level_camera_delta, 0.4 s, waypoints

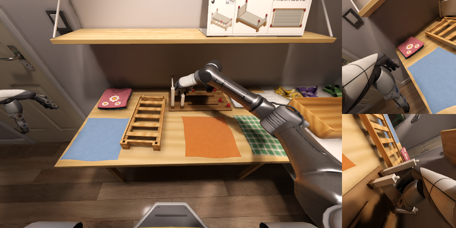R 71 415 601, -8 88 47, -100 -6 -5, 22, tips 15 32 134, 25 70 136, 6 70 135, -11 70 132. L -494 316 297, 0 100 0, 0 0 -100, 104, tips 9 10 133, 25 -112 135, 6 -113 135, -11 -113 131. Base. Head 0 45. Camera 1276, 0 71 70, 100 0 0

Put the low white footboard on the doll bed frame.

R500509505500501500501t500499500i501500500m500501500r500500500 L500500500500500500500 B500500500 E502500
